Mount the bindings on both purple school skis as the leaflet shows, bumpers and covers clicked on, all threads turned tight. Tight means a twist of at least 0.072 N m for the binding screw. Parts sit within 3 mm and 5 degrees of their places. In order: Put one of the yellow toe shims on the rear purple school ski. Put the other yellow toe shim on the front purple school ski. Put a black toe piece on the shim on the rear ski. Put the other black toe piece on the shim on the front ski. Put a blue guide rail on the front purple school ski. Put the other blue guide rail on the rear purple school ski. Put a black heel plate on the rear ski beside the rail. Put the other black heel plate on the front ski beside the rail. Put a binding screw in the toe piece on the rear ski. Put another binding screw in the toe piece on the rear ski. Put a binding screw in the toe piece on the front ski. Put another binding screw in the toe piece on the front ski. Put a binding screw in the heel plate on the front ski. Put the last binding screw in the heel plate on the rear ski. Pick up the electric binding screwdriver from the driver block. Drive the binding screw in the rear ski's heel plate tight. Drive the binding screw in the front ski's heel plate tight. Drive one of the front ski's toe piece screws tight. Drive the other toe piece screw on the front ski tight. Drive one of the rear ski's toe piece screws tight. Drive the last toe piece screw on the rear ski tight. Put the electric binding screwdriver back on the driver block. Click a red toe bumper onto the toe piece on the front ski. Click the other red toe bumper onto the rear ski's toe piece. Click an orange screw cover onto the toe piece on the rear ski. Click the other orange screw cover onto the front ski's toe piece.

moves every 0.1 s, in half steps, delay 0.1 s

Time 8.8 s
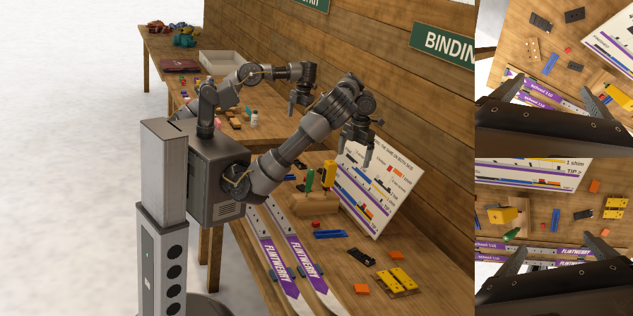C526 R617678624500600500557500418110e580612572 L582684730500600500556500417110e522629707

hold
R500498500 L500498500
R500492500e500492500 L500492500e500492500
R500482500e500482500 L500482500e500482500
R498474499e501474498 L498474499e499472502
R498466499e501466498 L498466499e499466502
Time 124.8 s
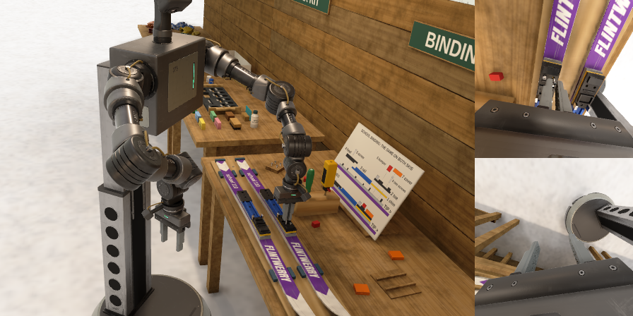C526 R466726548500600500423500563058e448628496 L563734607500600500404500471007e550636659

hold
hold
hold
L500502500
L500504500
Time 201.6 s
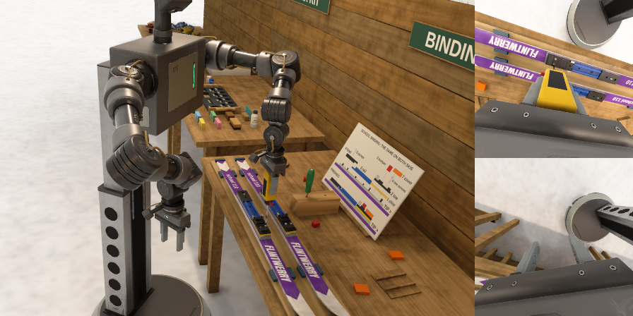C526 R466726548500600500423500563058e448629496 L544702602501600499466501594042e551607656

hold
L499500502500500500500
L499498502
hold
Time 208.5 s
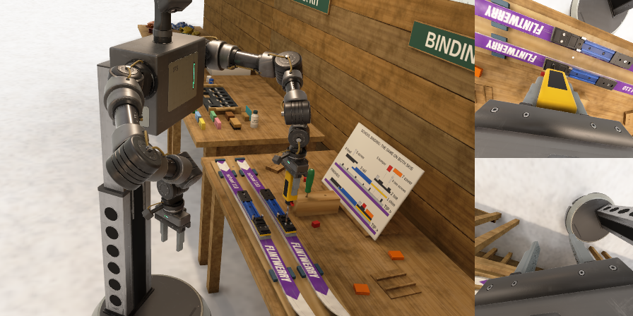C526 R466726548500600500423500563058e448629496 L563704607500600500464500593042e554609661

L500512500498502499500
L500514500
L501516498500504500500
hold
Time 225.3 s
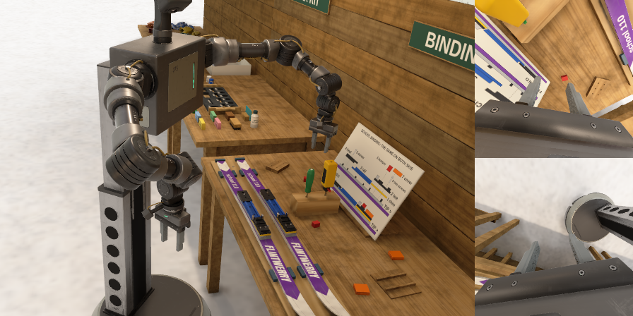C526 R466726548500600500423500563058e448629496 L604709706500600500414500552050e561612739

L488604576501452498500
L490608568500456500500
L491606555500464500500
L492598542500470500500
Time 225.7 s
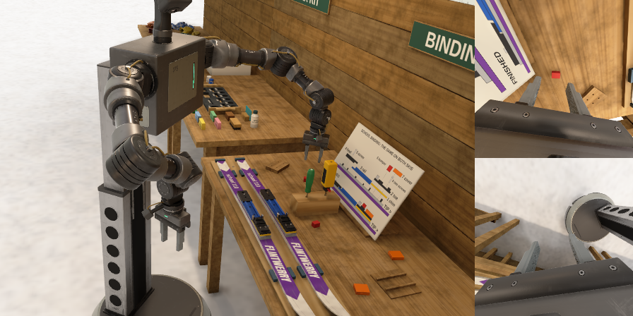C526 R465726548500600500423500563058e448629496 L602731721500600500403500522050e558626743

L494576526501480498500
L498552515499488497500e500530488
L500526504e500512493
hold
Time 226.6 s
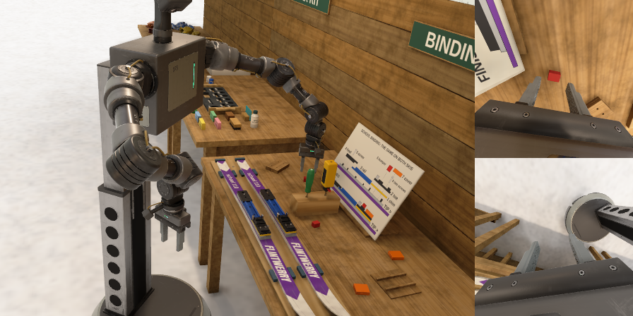C526 R466726548500600500423500563058e448628496 L601744725500600500401500512050e557634741

L497548501
L500550500500498500500
L500536500
L500518500
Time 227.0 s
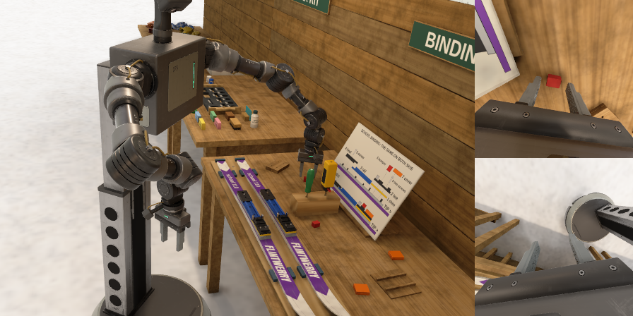C526 R466726548500600500423500563058e448628496 L601753725500600500401500511050e556642736

hold
hold
hold
L500498500500500500460
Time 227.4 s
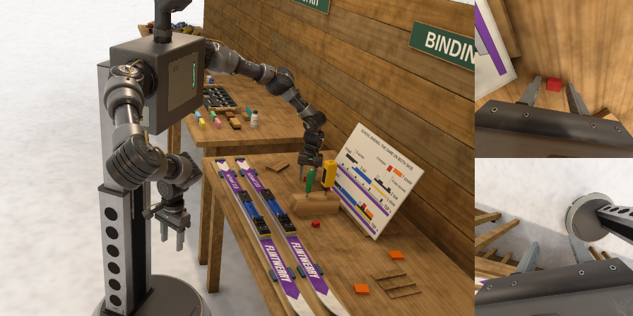C526 R466726548500600500423500563058e448628496 L601754725500600500401500511050e556642736

L500500500500500500460
L500500500500500500460
L500500500500500500461
hold
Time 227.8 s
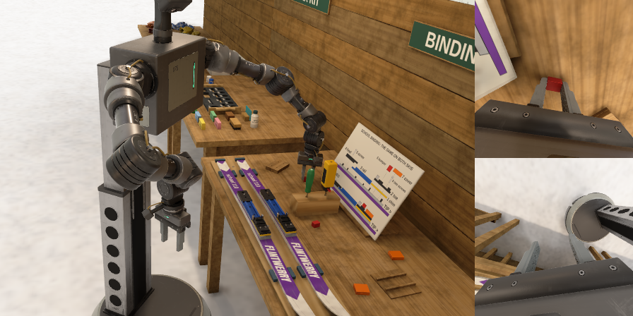C526 R466726548500600500423500563058e448628496 L601754725500600500401500511027e556642736

hold
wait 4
L497484498
L492470493
L480464474500498500500
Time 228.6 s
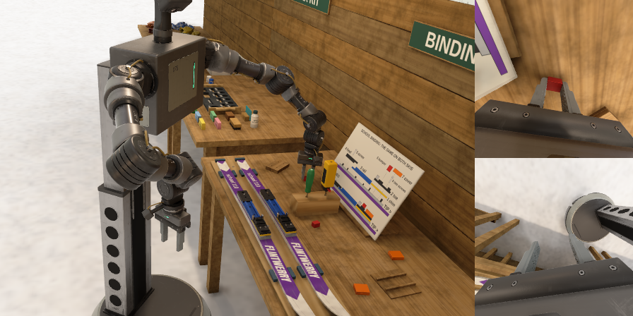C526 R466726548500600500423500563058e448628496 L600751724500600500401500511026e556639738

L462466450500496500500
L442466422500494500500
L431466401499492502500e505478503
L424468388501492503500e510486483
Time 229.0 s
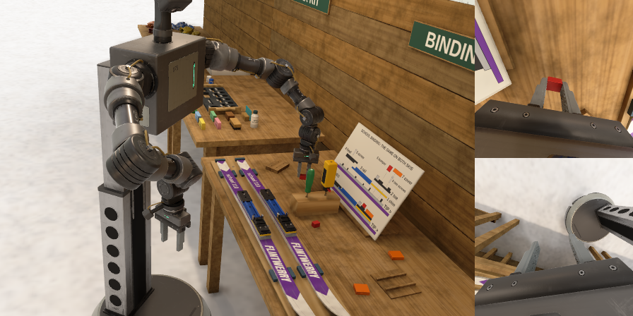C526 R466726548500600500423500563058e448628496 L590744710501600500400501507026e556634742

L425470384501490503500e515492467
L428474386500490500500e517500455
L429476384500488500500
L429478379500488500500
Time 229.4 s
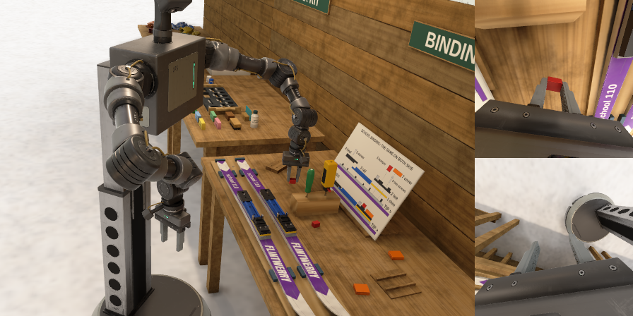C526 R466726548500600500423500563058e448629496 L575738686501600500400501500026e559634734

L433480382499488502500
L433482377499486502500e516510402
L437482379500486500500
L439484376500486500500
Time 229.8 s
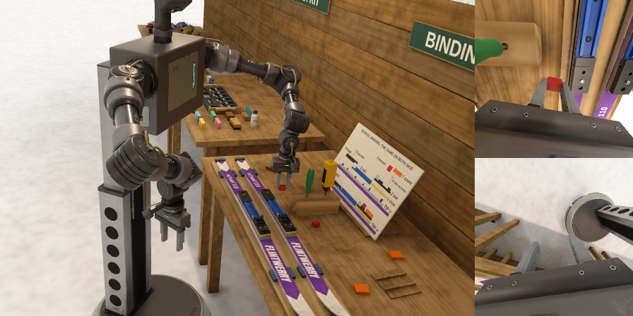C526 R466726548500600500423500563058e448628496 L562734662500600500400500491026e562636715

L440486377502486501500
L441488375500486500500e491510374
L444490374500486500500e486490366
L446494371500488500500e475488365
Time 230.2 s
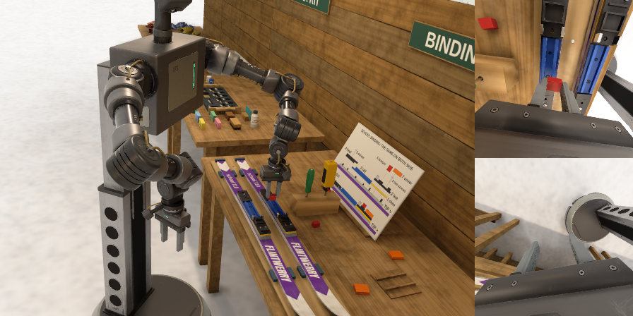C526 R466726548500600500423500563058e448629496 L549732636500600500402500481026e561638689

L452496377500488500500e465498375
L457502389498490499500e458508390
L466508408498492499500
L480516439
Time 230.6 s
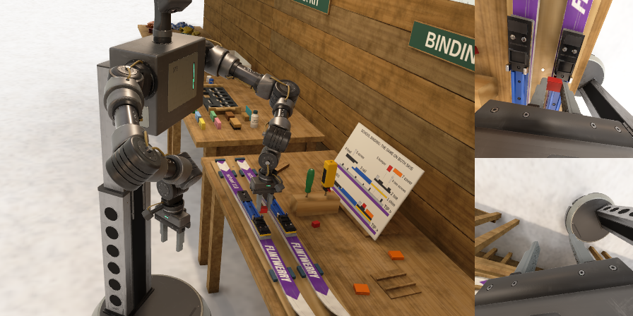C526 R465726548500600500423500563058e448629496 L540732613500600500404500474026e553638666

L491522472
L500518493
hold
hold
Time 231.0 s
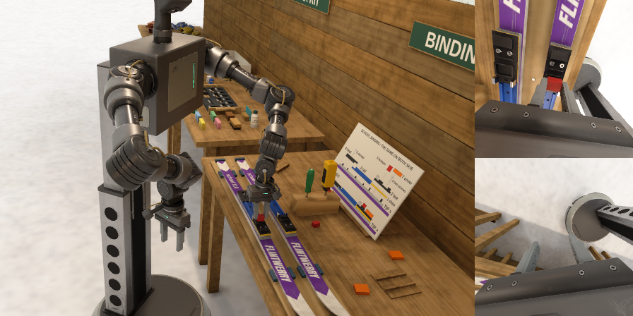C526 R466726548500600500423500563058e448629496 L539736609500600500404500473026e550640662

hold
hold
hold
L499500502500498500500
L501502503
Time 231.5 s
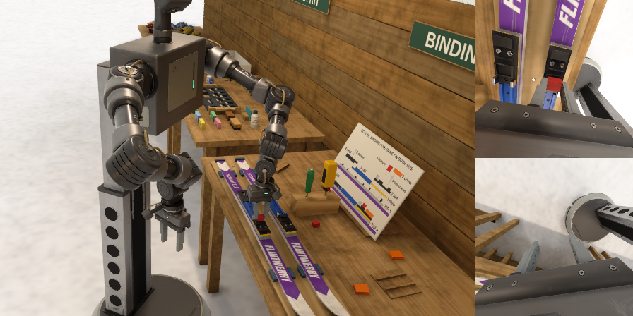C526 R466726548500600500423500563058e448629496 L539736609500600500404500473026e550640663

L499508502
L500510500
L500512500
L500512500
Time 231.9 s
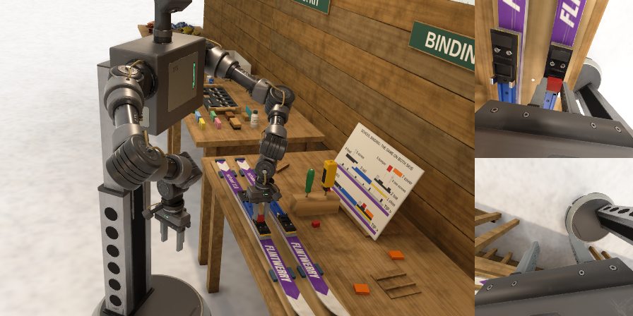C526 R466726548500600500423500563058e448629496 L539737610500600500404500472026e550641663

hold
hold
L500506500
L500510500
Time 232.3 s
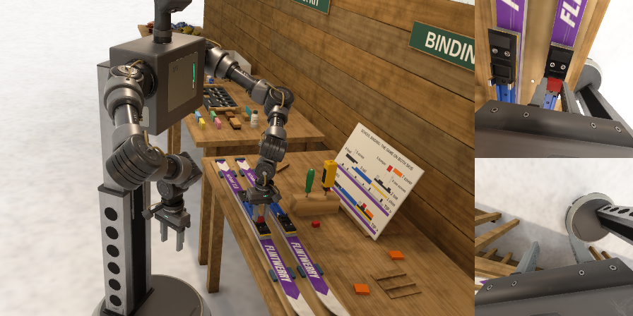C526 R465726548500600500423500563058e448629496 L539738609500600500404500472026e549642662

L500514500
L500518500
L500520500
L500524500
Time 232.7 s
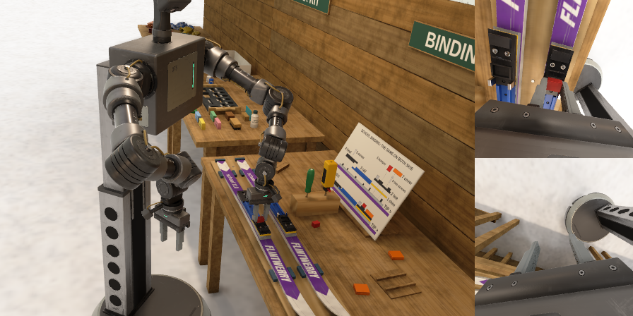C526 R465726548500600500423500563058e448629496 L539738609501600500404500472026e549642662

hold
hold
L499530502
L499536502
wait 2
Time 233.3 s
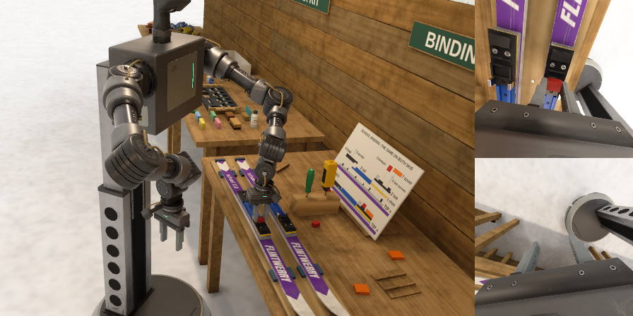C526 R465726548500600500423500563058e448629496 L539738610501600500404501472027e549643662

hold
L500518500
L500504500501500503517
L500502500
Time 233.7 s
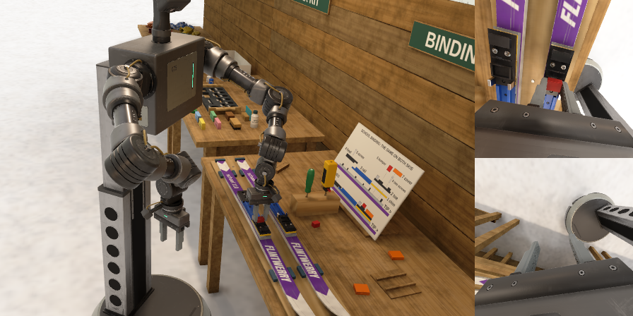C526 R465726548500600500423500563058e448629496 L539738610500600500404500472026e549643662

L500500500500500500500
hold
hold
L497500501
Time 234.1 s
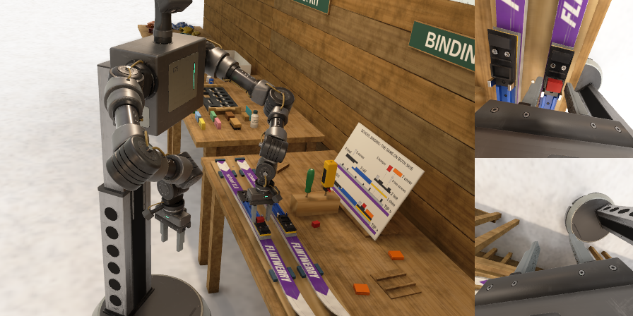C526 R466726548500600500423500563058e448629496 L539738609500600500404500472043e549643662

hold
hold
hold
hold
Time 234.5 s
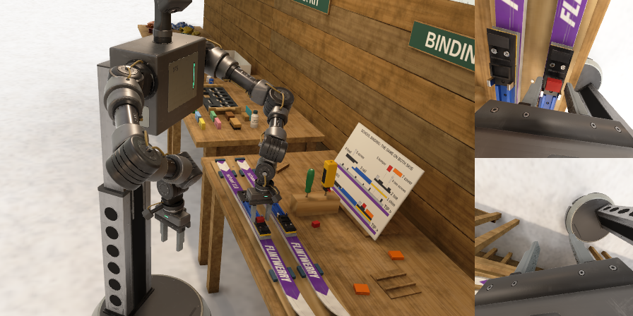C526 R466726548500600500423500563058e448629496 L539739609500600500404500472043e549643662

L500476500
L500452500
L502438501e517456503
L501442503e516450500
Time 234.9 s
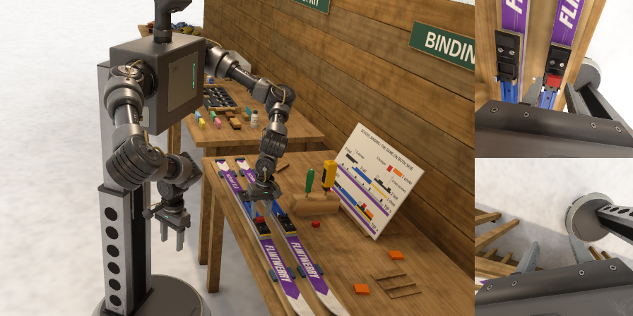C526 R466726548500600500423500563058e448629496 L539731609500600500404500472043e551638663

L502464501e510464499
hold
hold
L500500500
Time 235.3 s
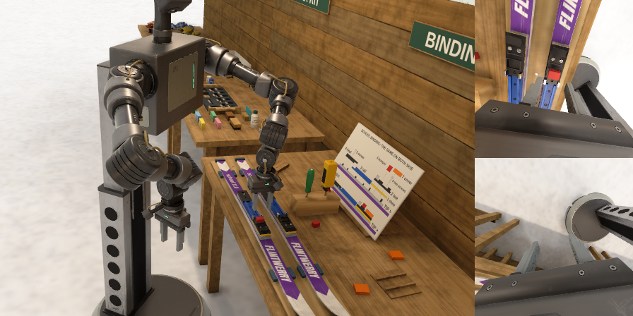C526 R466726548500600500423500563058e448629496 L539726610500600500404500472043e552633663

hold
B503500498
B512500492
B525500482
B538499472
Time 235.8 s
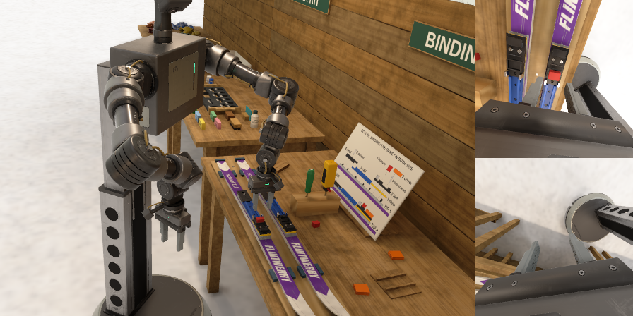C526 R466726547500600500423500564058e450629494 L541725608501600500404501473043e557633659

R508504495 B549498463
L504504493 B558498458
B562497457
R498500499 B565497454
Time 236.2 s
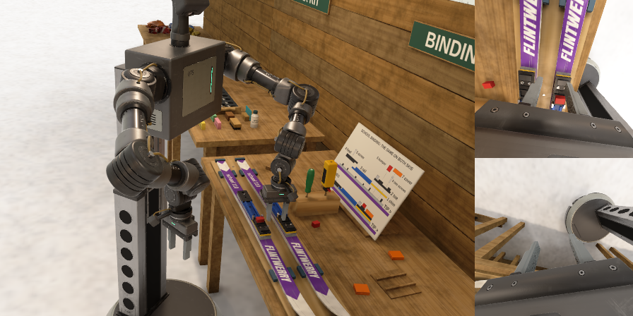C526 R475726534500600500431500572058e452629483 L556726587500600500401500484043e578633635

B565497454
B563497458
B556498462
B547498468
